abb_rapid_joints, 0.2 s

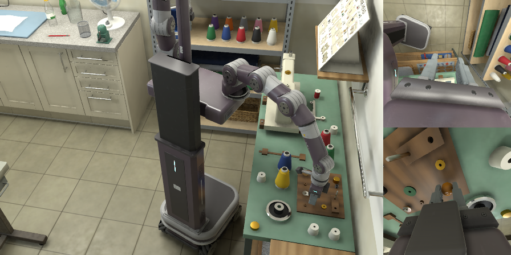R joints 107 74 13 54 0 39 -25, -91 -674 47, 0 1 -100, -99 -13 0, 27. L joints 15 -15 5 133 0 49 -92, 294 249 425, 14 4 -99, 97 21 14, 44. Torso joints 826. Base. Camera -1203 -873 1418, 59 45 -67, 57 -82 -4
T_ROB_R: MoveAbsJ [107.1,74.5,13.4,53.8,-0.3,38.5,-24.5], vmax, fine, tool0;
T_ROB_R: g_MoveTo 26.8;
T_ROB_L: MoveAbsJ [14.6,-15.0,5.3,132.9,-0.2,48.7,-92.1], vmax, fine, tool0;
T_ROB_L: g_MoveTo 43.9;
Set_torso [826.2];
Set_base [0.0,0.0,0.0];

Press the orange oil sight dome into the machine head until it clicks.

T_ROB_R: MoveAbsJ [106.6,71.5,15.0,56.8,-0.3,37.0,-25.0], vmax, fine, tool0;
T_ROB_R: g_MoveTo 0.1;
T_ROB_L: MoveAbsJ [14.7,-15.0,5.4,132.8,-0.1,48.7,-92.2], vmax, fine, tool0;
Set_base [-0.2,-0.1,0.0];
